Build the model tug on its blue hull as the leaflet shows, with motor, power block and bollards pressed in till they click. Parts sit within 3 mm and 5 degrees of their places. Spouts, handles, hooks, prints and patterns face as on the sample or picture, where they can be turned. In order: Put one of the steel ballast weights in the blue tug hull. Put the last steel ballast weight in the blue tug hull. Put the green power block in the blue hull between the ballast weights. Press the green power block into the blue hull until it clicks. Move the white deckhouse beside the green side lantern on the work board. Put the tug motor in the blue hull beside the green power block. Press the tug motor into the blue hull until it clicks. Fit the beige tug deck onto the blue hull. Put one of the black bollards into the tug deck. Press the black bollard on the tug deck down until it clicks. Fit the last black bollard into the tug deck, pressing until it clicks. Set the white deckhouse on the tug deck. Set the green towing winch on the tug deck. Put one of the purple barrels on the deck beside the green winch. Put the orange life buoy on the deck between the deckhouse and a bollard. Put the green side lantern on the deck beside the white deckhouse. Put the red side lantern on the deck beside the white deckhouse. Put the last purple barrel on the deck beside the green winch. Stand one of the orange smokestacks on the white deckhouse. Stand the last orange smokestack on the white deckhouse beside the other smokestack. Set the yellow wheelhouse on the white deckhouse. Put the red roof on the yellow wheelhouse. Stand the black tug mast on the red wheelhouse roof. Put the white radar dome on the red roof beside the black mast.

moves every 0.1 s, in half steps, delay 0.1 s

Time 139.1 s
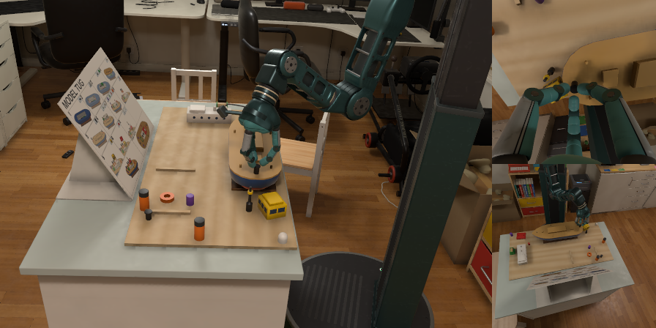C530 R514649507501600500563499578013t500484653i512507653m488507653e576622547

Rt500506500i495497500m505497500
Rt500506500i495497500m506497500
Rt500506499i495497499m505497499
Rt500504499i496498498m505497498
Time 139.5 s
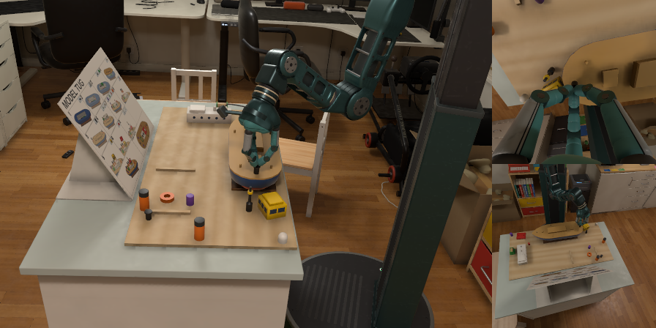C530 R514649507501600500563499578001t500491653i508504653m493504654e577622547

Rt500505497i494496496m507496496
hold
Rt500505498
hold
R502500502
R504504502
R504512502500500502500
R502520502
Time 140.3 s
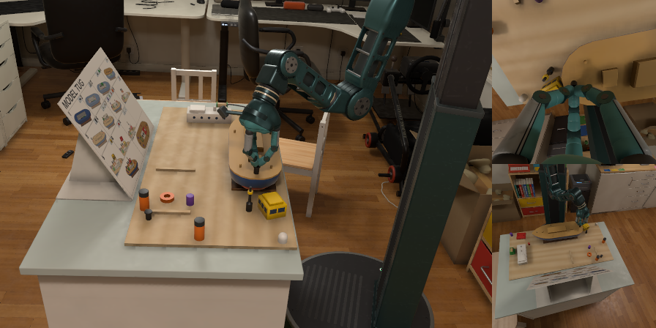C530 R514649508501600500563499578000t500492653i507504653m494504653e577622548

R500526502
R500536502t500507496i491495495m509495495
R500540502
hold
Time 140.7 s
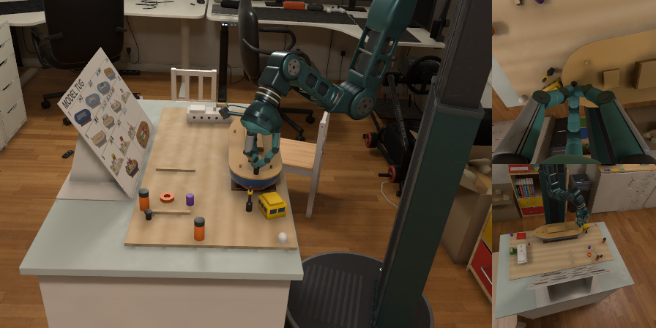C530 R514650508498600499563502578000t500492653i507504652m494504652e578623548

R500532502t500507497
R500522502
R500510502
R500502502
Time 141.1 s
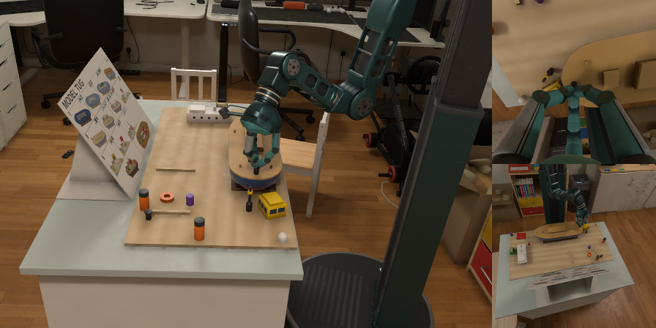C530 R514650508499600500563501578000t500492653i506504652m494504652e578623548

R500496502
hold
Ri491495495m510494494
Rt500508496i489494494m511494494
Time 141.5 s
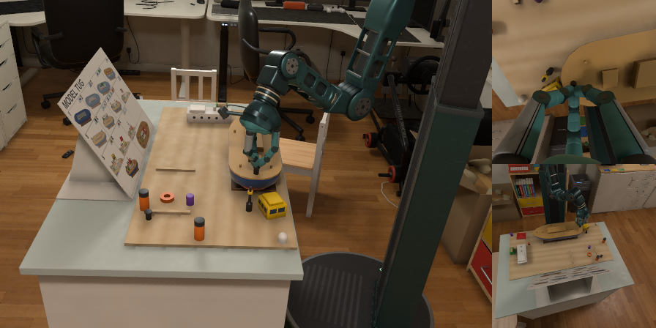C530 R514650508500600500563500578000t500493653i507504653m494504653e578623548

Rt500509495i488493493m512493493
R498496498t500510495i487493493m513492492
R496488498t500511494i486492491m514492491
R485476493i485492491m515491490
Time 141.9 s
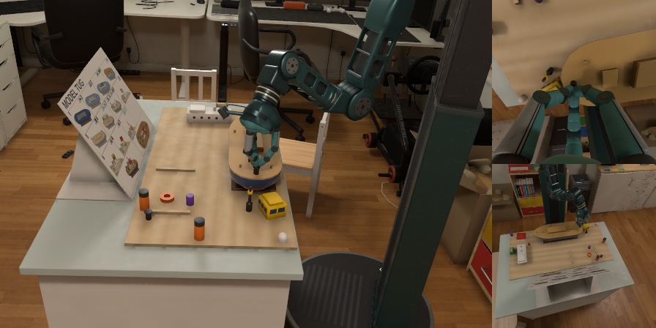C530 R514649508500600500563500578000t500493653i506504653m494504653e578623548

R465466487t500505497i493496496m508495496
R444458479500502500500t500503498i495497497m506497497
R426454471
R417450464500502500500i495497497
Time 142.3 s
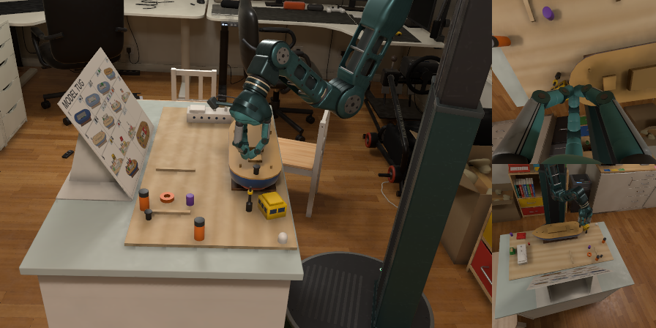C530 R506642505500600500563500577000t500492653i507504653m494504653e569620544

R413450464500502500500
R413448464500504500500m506497497
R413450466i495497497
R413448466
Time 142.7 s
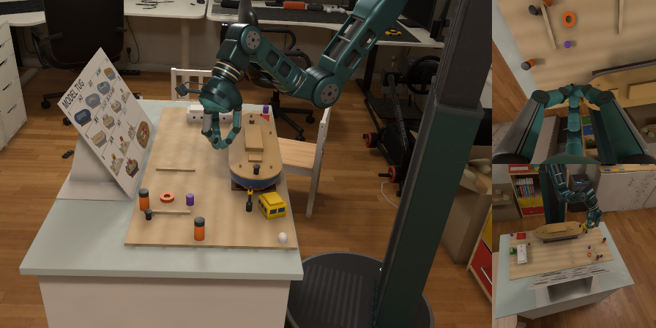C530 R488631497500600501565499576000t500492653i507504653m494504653e552610536

R413450466498502502500
R413448464
R413450464500504502500
R417452466
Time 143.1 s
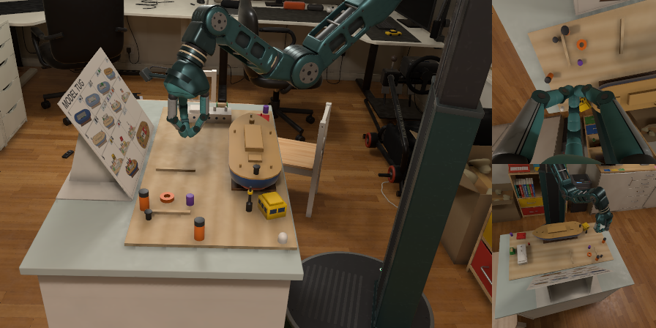C530 R470621490500600500566500575000t500492653i507504653m494504653e537595529

R422454469500502502500m505497496
R430460472
R444466477m505497497
R459476482i496497497m505497497
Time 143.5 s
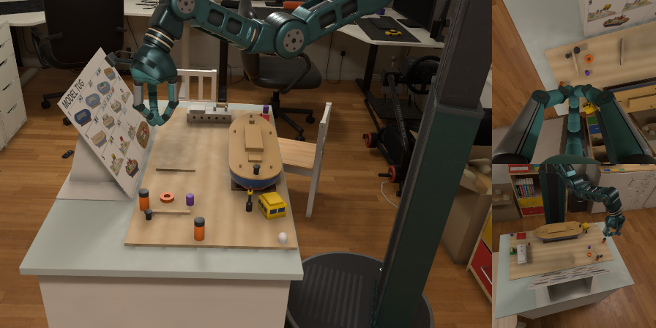C530 R455612484501600501567499574000t500492653i507504653m493504653e525575524

R473484490
R484492495
hold
hold
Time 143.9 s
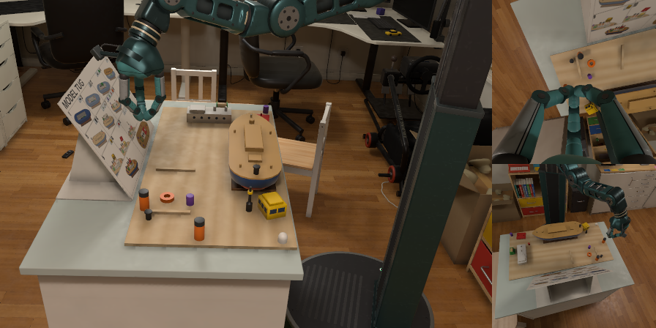C530 R450609482500600500567500574000t500492652i507504652m493504653e521563522

hold
R500504498
R502512498e500510500
R502522500e500522500
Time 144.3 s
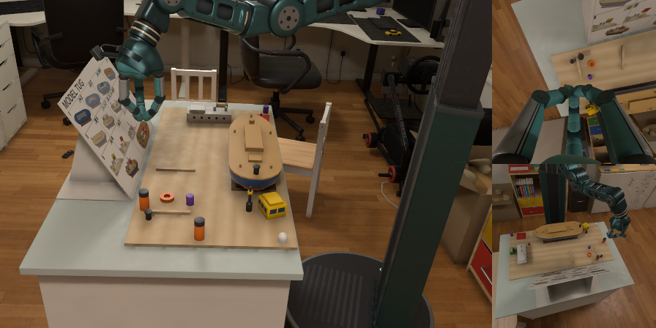C530 R450610481500600500567500574000t500492652i507504652m493504653e521563522

R500534502e500534500
R498542500e500540500
R500550500e500546500
R500548500e500544500
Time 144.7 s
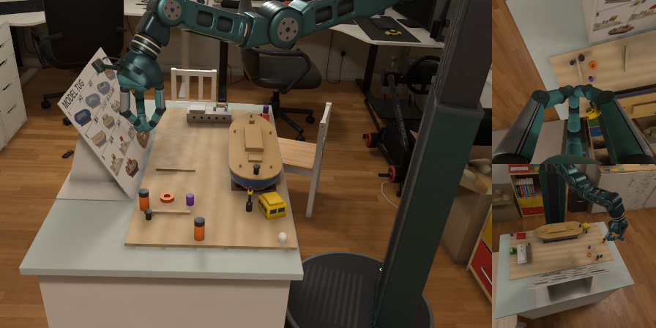C530 R450617482500600500567500574000t500492652i507504652m493504653e521569522

R500546500e500544500
R500542500e500544500
R502542500e500544500
R500538500e500540500
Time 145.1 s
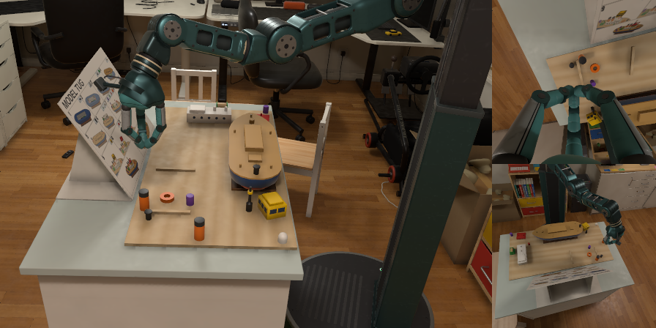C530 R450627482500600500567500574000t500492652i507504652m493504653e521578522

R500540500e500540500
R500538500e500540500
R500538500e500540500
R500540500e500542500
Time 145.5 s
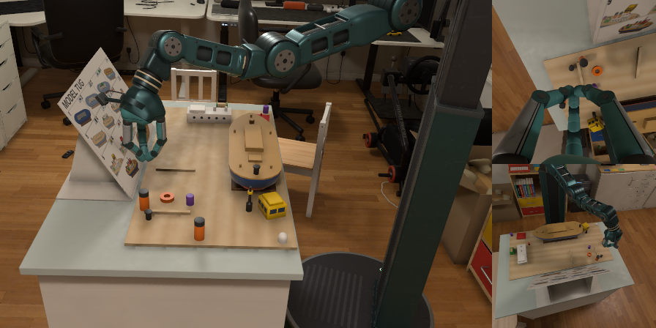C530 R450635481500600500567500574000t500492652i507504652m493504653e521586522

R500544502e500542500
R500542502e500540500
R500538500e500538500
R500536500e500538500
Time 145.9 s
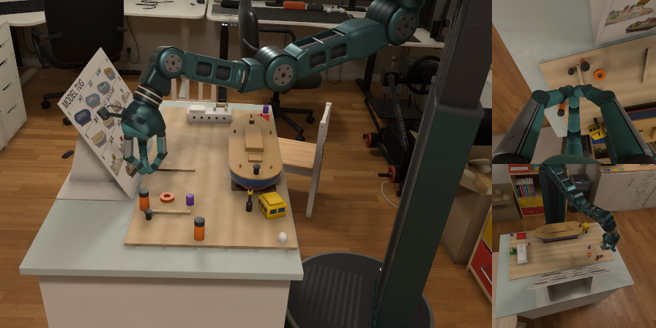C530 R450644482500600500567500574000t500492652i507504652m493504653e521595522

R500538500e500540500
R500542500e500542500
R500540500e500542500
R500540500e500542500
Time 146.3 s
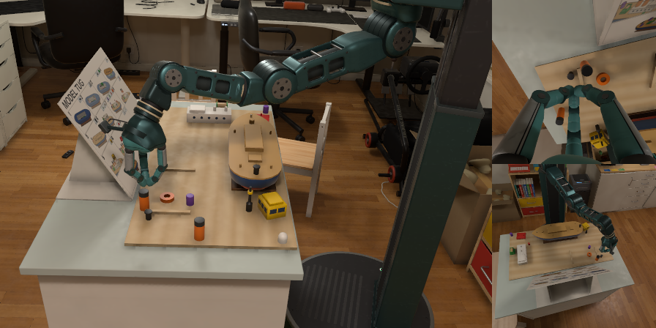C530 R450652482500600500567500574000t500492652i507504652m493504653e521603522

R500536500e500540500
R502530500e498538500
R500518500e498526500
R500508500
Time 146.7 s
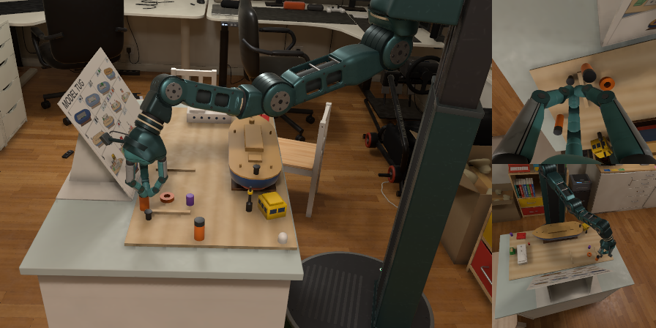C530 R450659482500600500567500574000t500492652i507504652m493504653e521611522

hold
hold
hold
hold
Rt500486500i511506500m489507500
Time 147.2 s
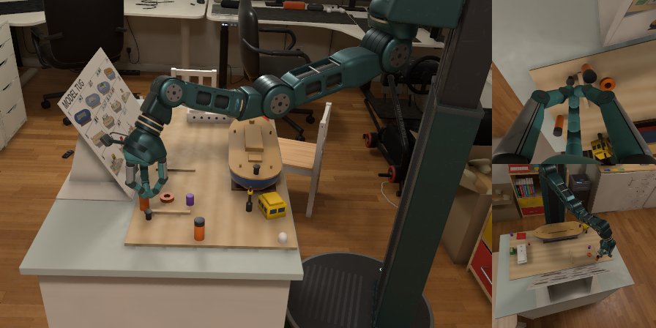C530 R450659482500600500567500574000t500492652i507504652m493504653e521613522

Rt500484500
Ri519511505m489507500
Ri524514506m492505500
Ri524514505
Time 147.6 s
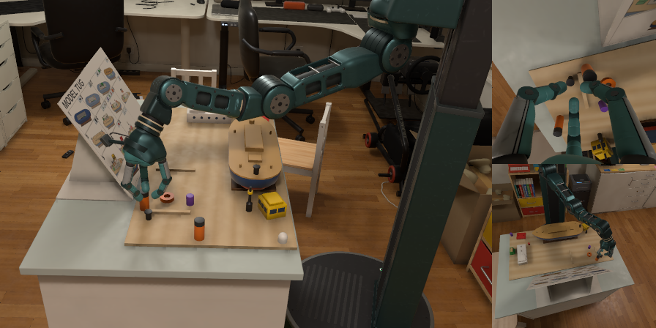C530 R450659482500600500567500574029t500477652i521512655m483510652e521613522

Ri524514502
Ri524514499m499500500
Ri524514497
Ri524514494
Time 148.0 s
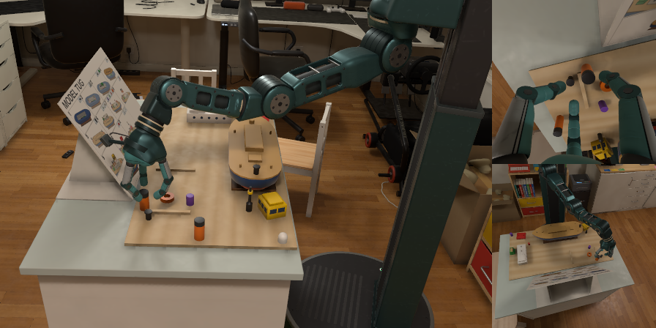C530 R450659482500600500567500574055t500476652i551530658m479512652e521613522

Ri524514492
Ri523513489
Ri522513487
Ri521512485
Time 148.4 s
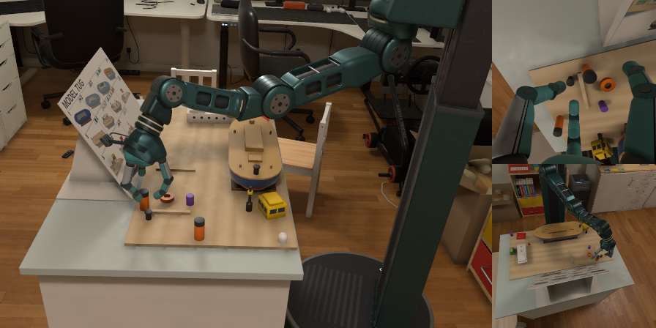C530 R450659482500600500567500574077t500476652i580546649m479512652e521613522

Ri516509487
Ri506503495
Ri504502496
hold
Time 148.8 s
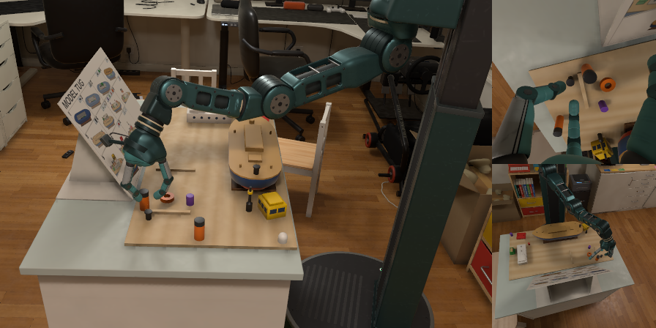C530 R450659482500600500567500574090t500476652i598556635m479512652e521613522

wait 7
R500504500
R500512500
R502524500
R502532500
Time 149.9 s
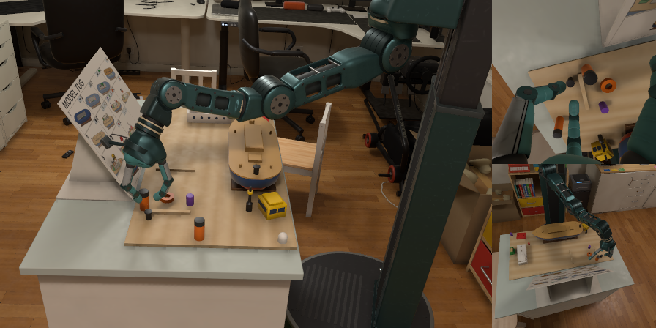C530 R450661481500600500567500574091t500476652i598557634m479512652e521613522

R500538500500502500500
R500542500
R500538500
R500532500
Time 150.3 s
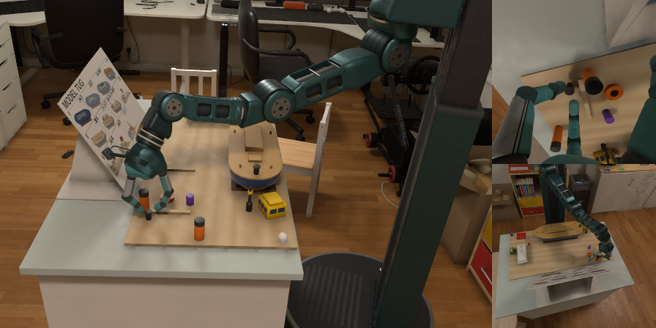C530 R450669482500600500567500574091t500476652i598557634m479512652e522615522

R500520500498500500500
R500514500
hold
hold
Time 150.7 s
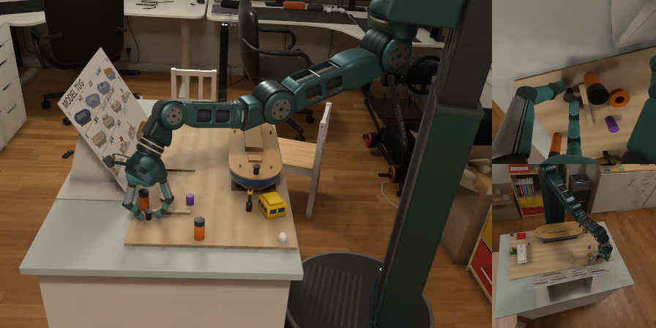C530 R450673481500600500567500574091t500476652i598557634m479512652e522616523

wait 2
Rt500504501m503498500
hold
Rt500504501m503498501
Rt500506499m503498500
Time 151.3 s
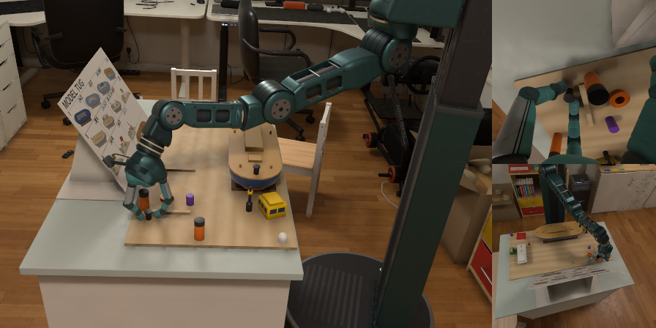C530 R450673481500600500568500574088t500479653i598557634m481511652e522616523

Rt500506499m503498500
Rm503498500
Rm503498500
Rt500502500
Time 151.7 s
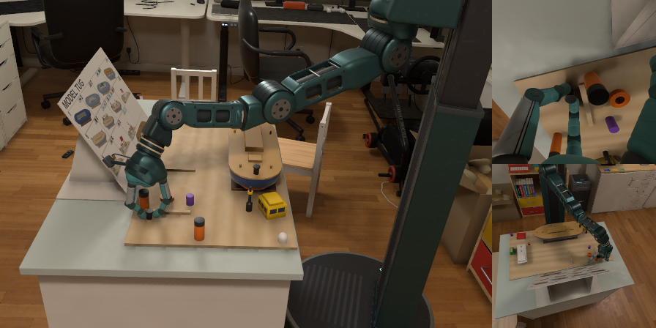C530 R450673481500600500568500574082t500485653i598557634m484509653e522616523

Rm503498500
Rt500503499m503498500
Rt500503498m504498500
Rt500504498m505497499
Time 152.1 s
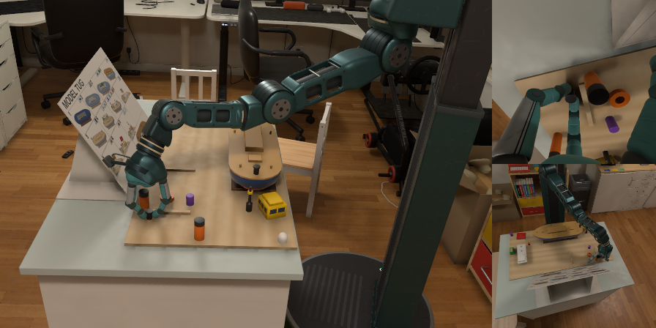C530 R450673481500600500568500574081t500486653i598557634m485509654e522616523

Rt500503498m507496497
R502498500
R504496498
R513496493
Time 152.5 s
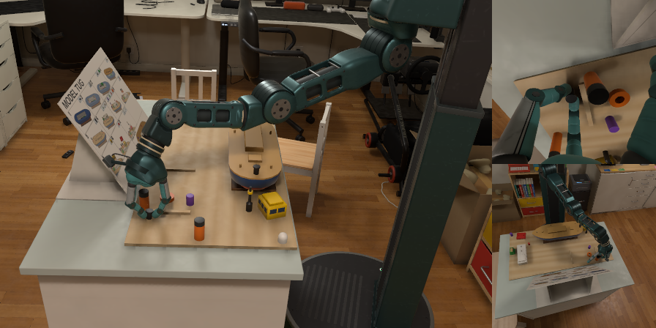C530 R450672481500600500568500574080t500486652i598557634m486508654e522617523

R521498486
R532500483
R536500481
R538500479
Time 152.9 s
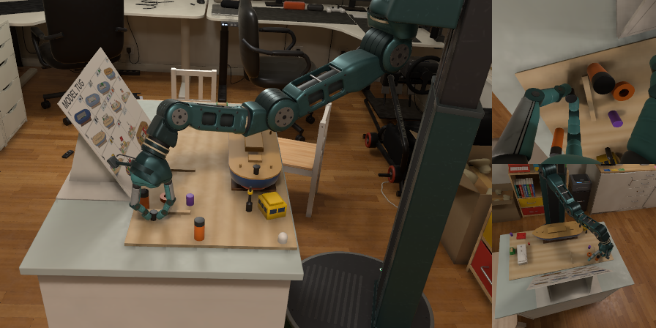C530 R454672479500600499568501574080t500486652i598557634m486508654e525622522

R534500481
R528500484
R523500488
R513502493
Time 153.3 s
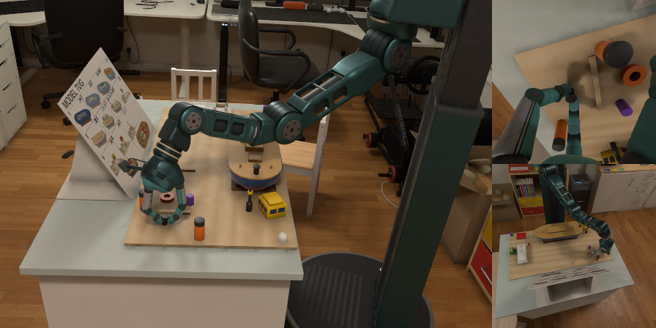C530 R461672475500600500568501574080t500486652i598557634m486508654e529629520

R506506497
hold
hold
hold
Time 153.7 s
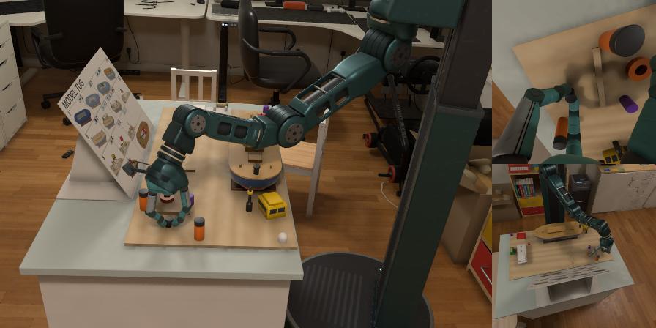C530 R463673474500600500568500574080t500486652i598557634m486508654e530631520

Rt500496499m497502500
hold
Rt500496499
Rt500495500m497502499
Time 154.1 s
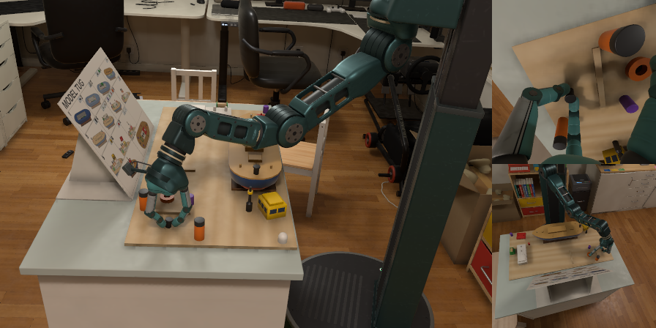C530 R463673474500600500568500574083t500483651i598557634m484509654e530631520

Rt500495501m497502499
hold
Rm498501500
hold
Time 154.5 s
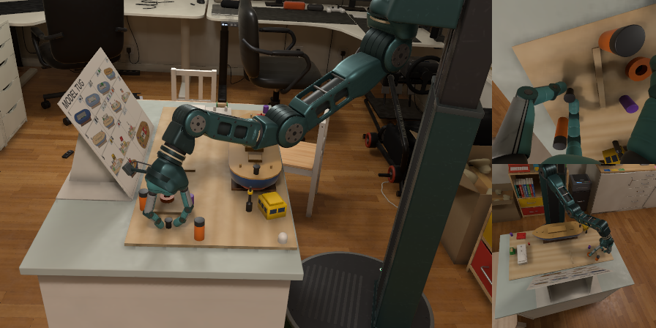C530 R463673474500600500568500574089t500477652i598557634m481511653e530631520

hold
R500494502
R500484502
R500470500
R500460500
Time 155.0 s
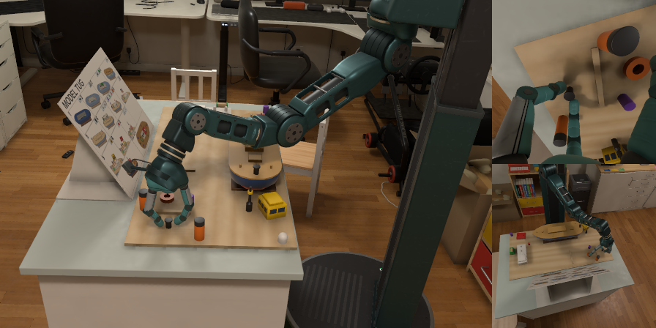C530 R463671474500600500567500574090t500477652i598557634m480511653e530630520

R500458500
R500460500
R500470500
R500482500
